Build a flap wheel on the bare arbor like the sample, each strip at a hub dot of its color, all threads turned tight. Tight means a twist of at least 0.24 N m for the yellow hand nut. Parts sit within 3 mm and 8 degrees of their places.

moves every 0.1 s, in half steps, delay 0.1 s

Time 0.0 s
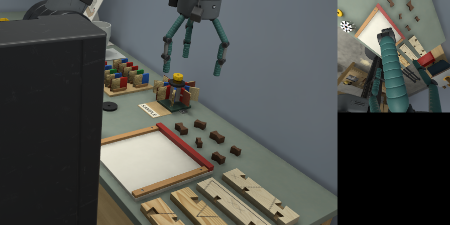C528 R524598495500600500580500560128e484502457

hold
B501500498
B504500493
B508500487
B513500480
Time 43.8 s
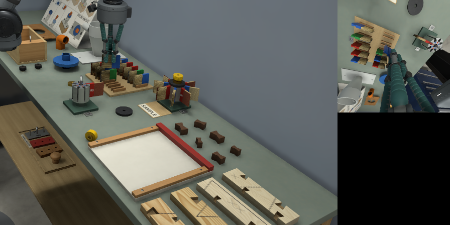C528 R463639599500600501510501401015e415540575

R473496465498602500500
R473498465498602502500
R473498463500604500500
R473500463500604500500
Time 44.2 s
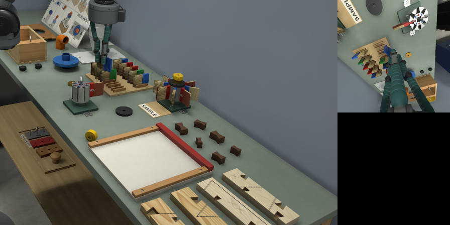C528 R457638592500600500439500421015e408537573

R471500463500602500500
R473500465498596500500
R473500465498586502500
R475500467498564502500
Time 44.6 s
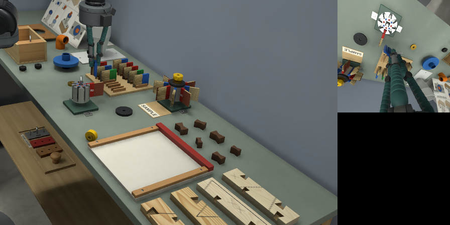C528 R452638585501600501403501476015e401535572

R478500471500540500500
R485500482498518500500
hold
hold
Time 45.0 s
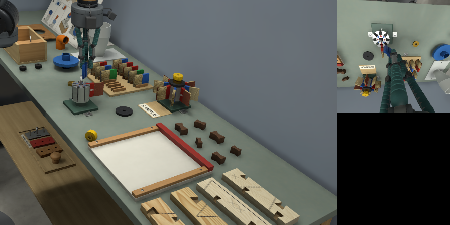C528 R447638578500600500402500518015e396534570

R502500500500500500500
hold
R500504500
R502510500500498500500
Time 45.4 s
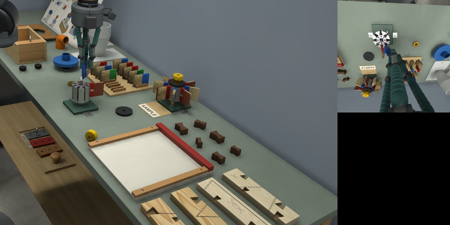C528 R447638578500600500402500518015e397534570

R500514500
R500518500
R500518500
R500520498
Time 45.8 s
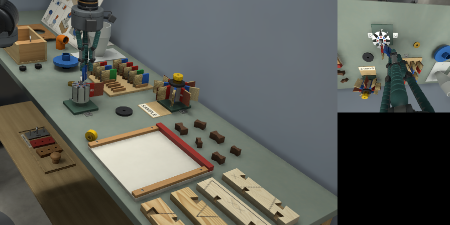C528 R447641578500600500401500517015e398535571

R500530498
R500538500
R500540500
R500536500
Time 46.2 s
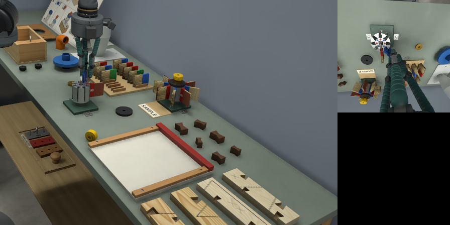C528 R447647578500600500401500517015e402536571

R500528500
R500520500
R500510500
hold
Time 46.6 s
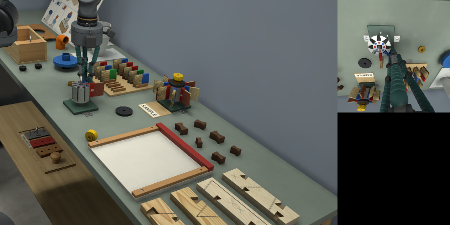C528 R447653578500600500401500517015e406538572

hold
R500502500502500500510
hold
hold
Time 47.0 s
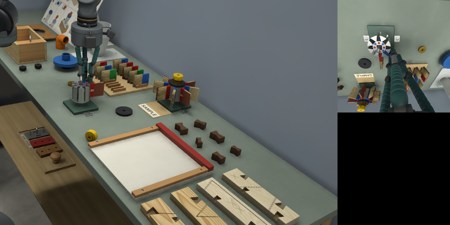C528 R447654578500600499401500517015e406538572

hold
R500486500
R500462500
R501442506500496500500
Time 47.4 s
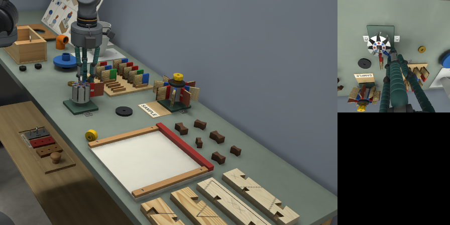C528 R447654578500600500401500517025e406537572

R500432518500486500500
R503438538498466502505
R504452558498440502500
R505468572500418502500
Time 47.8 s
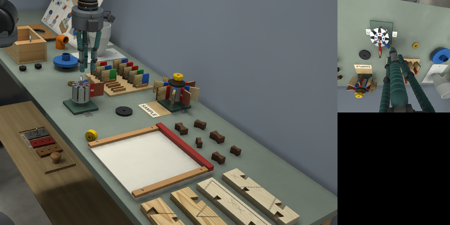C528 R447641580501600500400501510025e398535572

R506480580500404500500
R505490582500400500500
R505496582502398502500
R507500582502396502500
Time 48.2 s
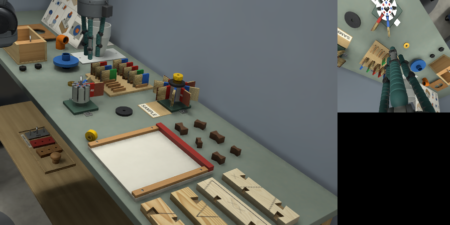C528 R448635598500600499418500442030e399536577

R507500582502398500500
R505504582502398500500
R505512580502398500500
R505530570502400500500
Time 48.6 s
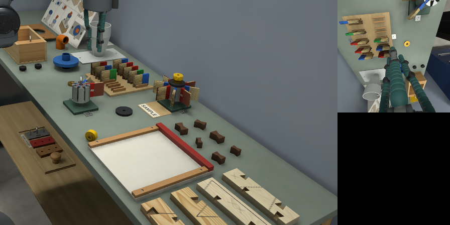C528 R449635616500600499482499402030e405539584

R506550558502406500500
R503558540502424500500
R503558522502450500500
R501542508502474500500
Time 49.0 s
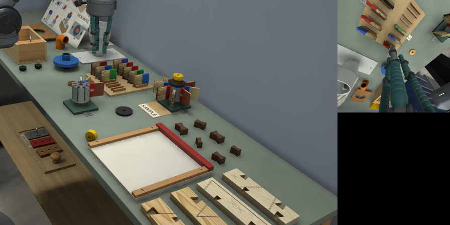C528 R450644628500600499547499412030e411544593

R500520500502490500500
hold
hold
hold
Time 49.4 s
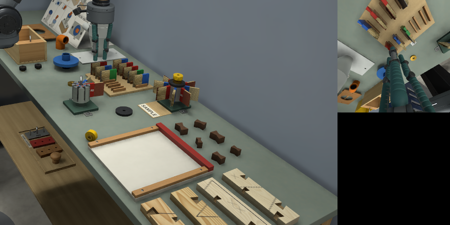C528 R450650629500600500558500418030e413546594

R500510498
R497522496
R497534496
R500542500
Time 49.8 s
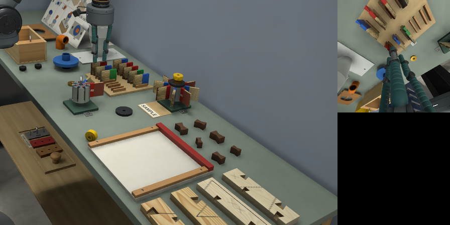C528 R450652629500600500557500418030e413546595

R500536500
R500524500500500500479
R500512500
R500504500
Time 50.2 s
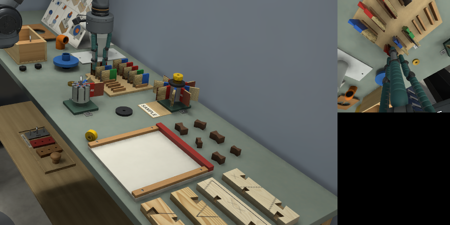C528 R450659629500600500557500418030e416549597

hold
hold
hold
R500484500
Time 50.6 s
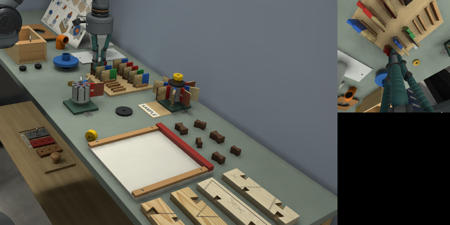C528 R450660629500600500557500418015e416549597

R500462500
R500432498500500500504
R499414490500504500500
R491420459500524500500
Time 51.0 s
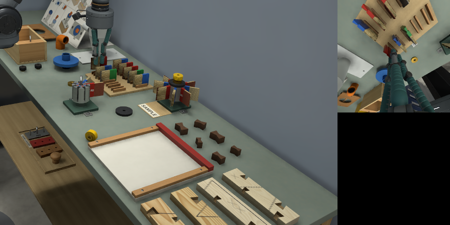C528 R450652629500600500557500418015e413546594

R480440422498550502500
R474466394498576502500
R472486383498596502500
R470498381498606502500
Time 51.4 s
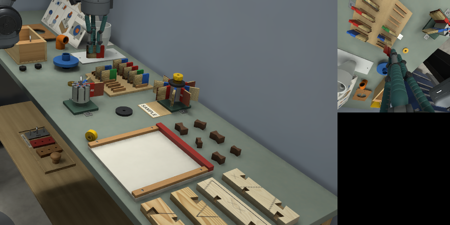C528 R446638615500600501527501404015e404538582

R468500383498608502500
R468500383498606500500
R471500387498602500500
R476502408498582502500
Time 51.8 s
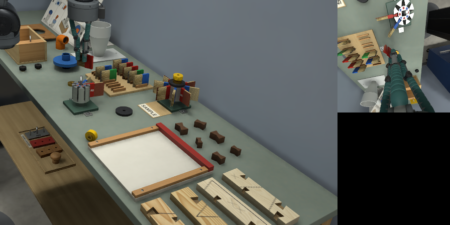C528 R441638590501600501452501412015e393533569

R483502436496558503500
R491502465496532503500
hold
hold
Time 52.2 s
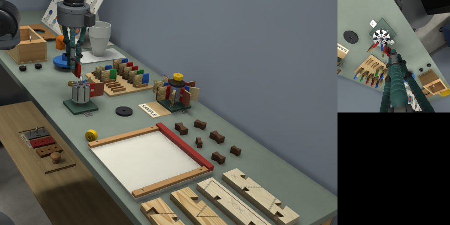C528 R437638575500600501419501441015e388533565

hold
R500504502
R502510502
R502514500500502500500
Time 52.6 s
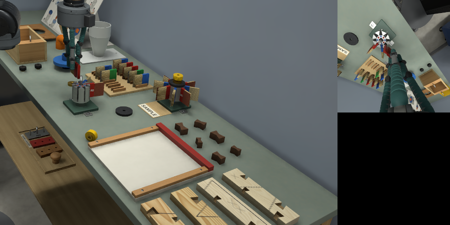C528 R437638575500600500418500443015e388533565

R500516500
R500518500
R502520498
R502530498
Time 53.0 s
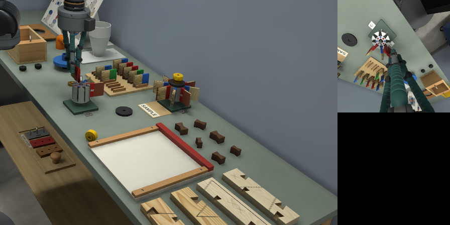C528 R437642575500600500418500443015e391533566

R500538498
R500540500500498498500
R498536500
R498528500
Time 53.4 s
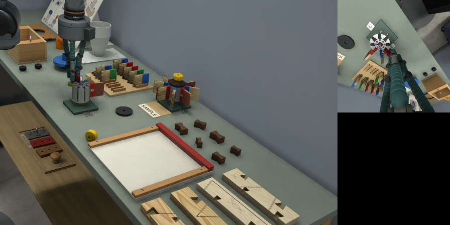C528 R437649575500600500418500443015e396534567

R500520500
hold
R500502500
hold
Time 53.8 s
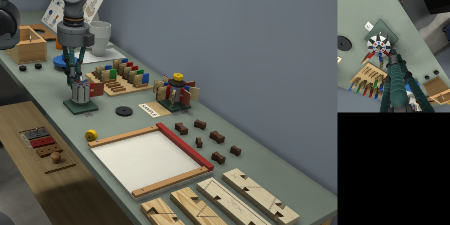C528 R437654575500600500418500443015e400534568

hold
R500502500500500502510
hold
R500500500500500500500
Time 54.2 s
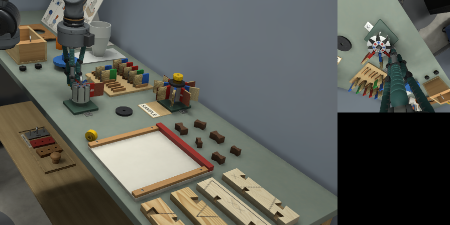C528 R437654575500600500418500443018e400535568

hold
R500486500
R500466500
R505438507500494500500
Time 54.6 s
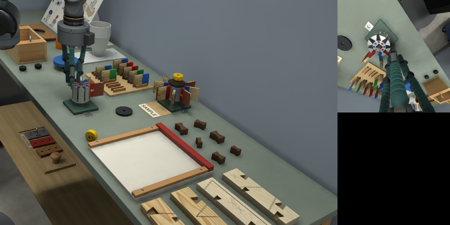C528 R437653575500600500418500443025e399534567

R511414523500484500500
R521414550500462500505
R533434582500436502500
R542462603500418502500
